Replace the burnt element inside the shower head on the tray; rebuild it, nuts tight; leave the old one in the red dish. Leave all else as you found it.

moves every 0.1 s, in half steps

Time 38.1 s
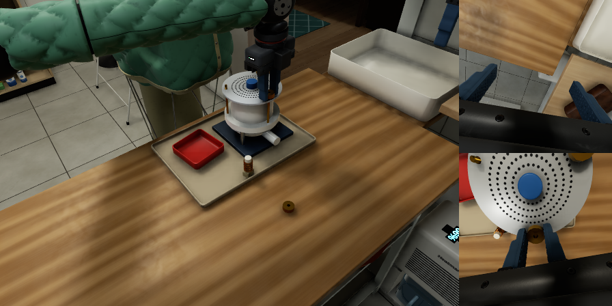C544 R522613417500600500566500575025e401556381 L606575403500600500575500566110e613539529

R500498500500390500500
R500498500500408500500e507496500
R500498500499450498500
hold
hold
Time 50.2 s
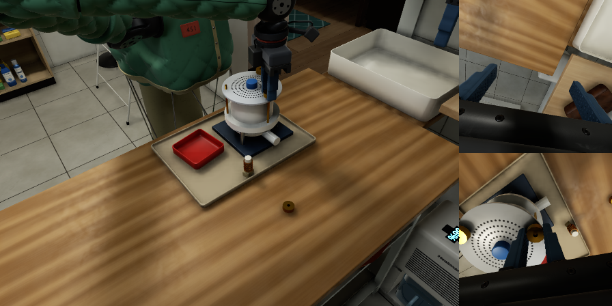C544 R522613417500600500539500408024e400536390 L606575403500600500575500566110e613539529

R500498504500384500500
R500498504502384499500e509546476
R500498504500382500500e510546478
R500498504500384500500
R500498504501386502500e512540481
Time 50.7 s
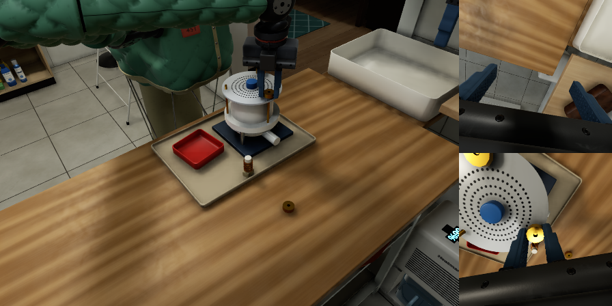C544 R522613417500600499599500487024e400545386 L606575403500600500575500566110e613539529

R500498504501384502500
R500498504501384502500e512540481
R499498505501386502500
R499498505501384502500e511538484
R499498505501382502500
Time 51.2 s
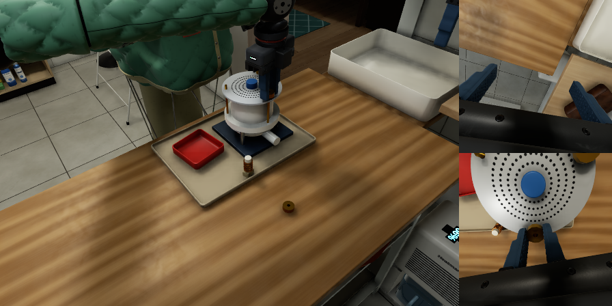C544 R522613417500600500561500579024e401553382 L606575403500600500575500566110e613539529

R499498505501400502500e513532487
R500498504500444500500
hold
hold
hold
R498498504500500500513
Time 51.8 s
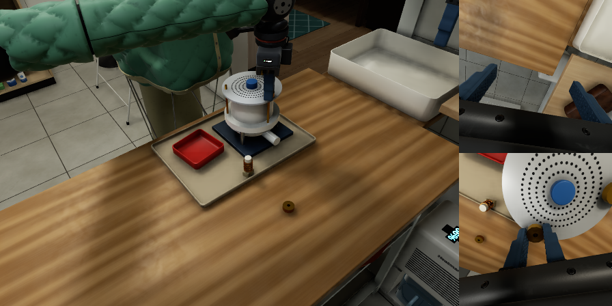C544 R522613417500600500520500598024e401557381 L606575403500600500575500566110e613539529

hold
hold
hold
R502496503500518500500
R502496503500560500500e510492501
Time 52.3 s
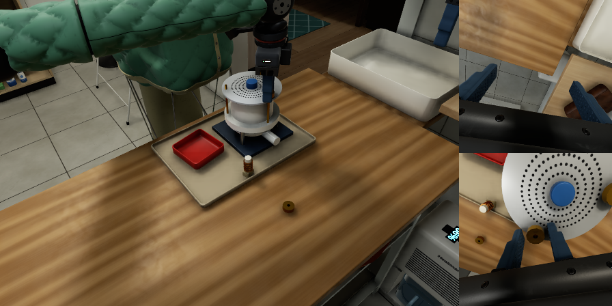C544 R522613417500600500523500597037e401556381 L606574403500600500575500566110e613539529

R502496503500598500500e509484504
R499498503501614502500e509480506
R499496503500616500500e507478508
R499498503500616500500
R499496503500614500500e508476509
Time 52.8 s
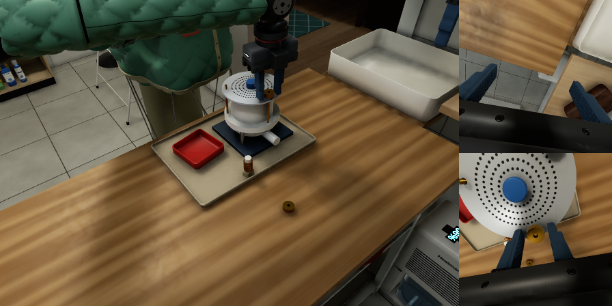C544 R522613417500600500594500535037e400549384 L606575403500600500575500566110e613539529

R500496504500614500500e510478508
R501496502500616500500e511476510
R501496502500614500500e509474511
R499498503500614500500
R500496504498614501500e512472512
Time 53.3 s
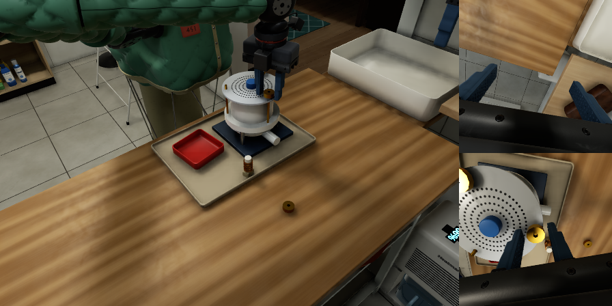C544 R522613417500600501578500437037e400541388 L606575403500600500575500566110e613539529

R500496504498616501500
R499498503500614500500e513472513
R499496503500616500500
R499496503500616500500e513468518
R502496503500616500500
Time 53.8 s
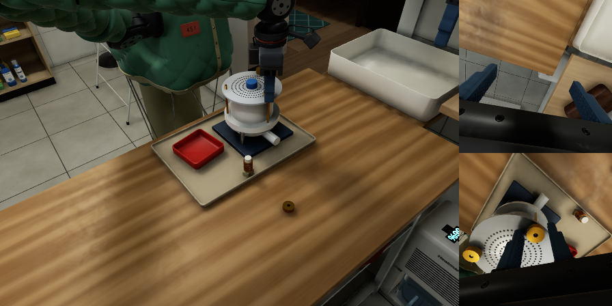C544 R522613417500600501483500401037e401531393 L606575403500600500575500566110e613539529

R501498502500614500500e517464520
R499496503498616501500e518460522
R500496504498616501500
R500496504498614501500e522458529
R499496503500616500500
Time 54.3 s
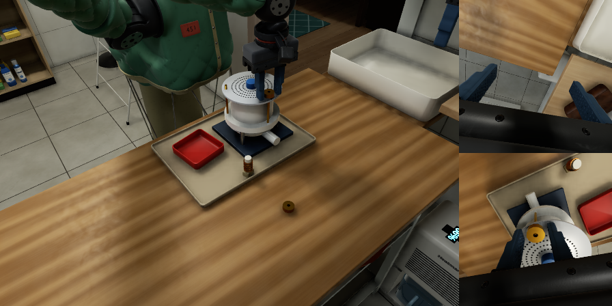C544 R522613417500600500406500465037e402519401 L606575403500600500575500566110e613539529

R499496503500596500500e523464526
R501496502500558500500
hold
hold
hold
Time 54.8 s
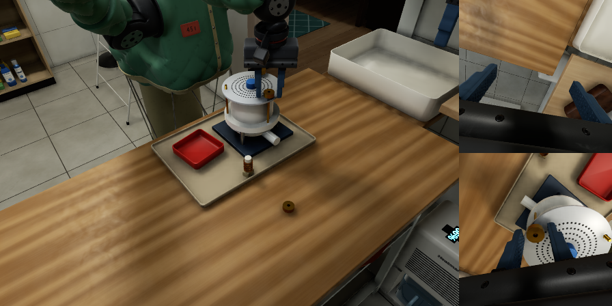C544 R522613417500600501400500509037e404513406 L606575403500600500575500566110e613539529

R499496503498500501477
hold
hold
hold
R500496504500482500500
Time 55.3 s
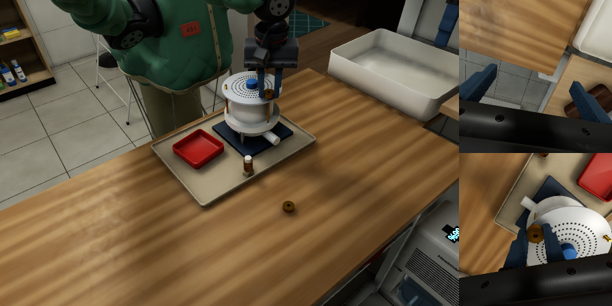C544 R522613417500600500400500510024e404513406 L606575403500600500575500566110e613539529

R500496504500438500500e505538469
R500496504500402500500
R500496504500388500500e500560453
R500496504502386499500
R500496504502384499500e503558458
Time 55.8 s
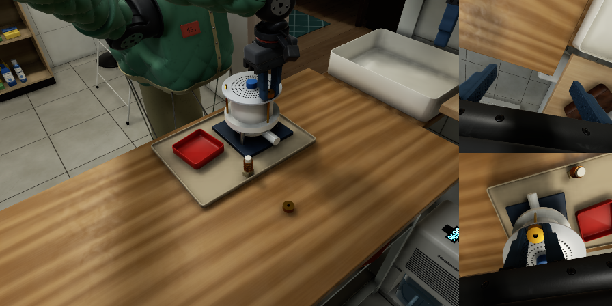C544 R522613417500600500424500435024e402523398 L606575403500600500575500566110e613539529

R500496504500382500500
R500496504500386500500e504554465
R500496504502386499500
R500496504502384499500e506552468
R500496504500384500500
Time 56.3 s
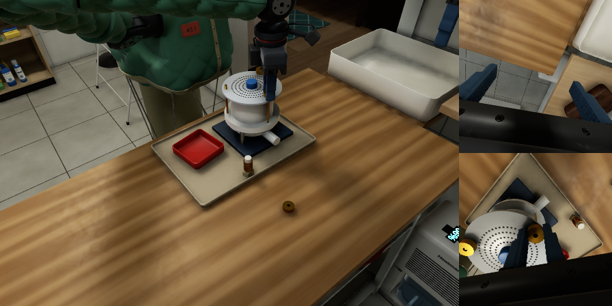C544 R522613417500600500519500402024e400535391 L606575403500600500575500566110e613539529

R499496503500384500500e510548473
R499496503500384500500
R499496503500384500500e510546478
R499496503500382500500
R499496503501386502500e511542479
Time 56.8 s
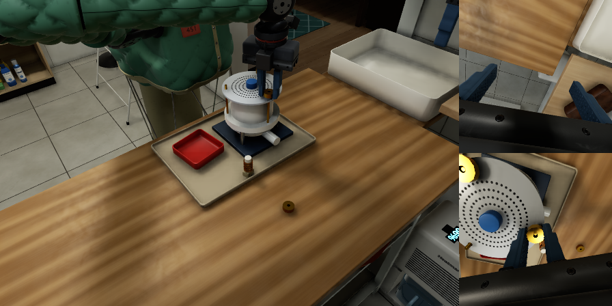C544 R522613417500600500594500467024e400544386 L606575403500600500575500566110e613539529

R500494504500384500500
R500494504500384500500e510538482
R500492504500384500500
R499492503500386500500e511536484
R499490503500384500500e514538485
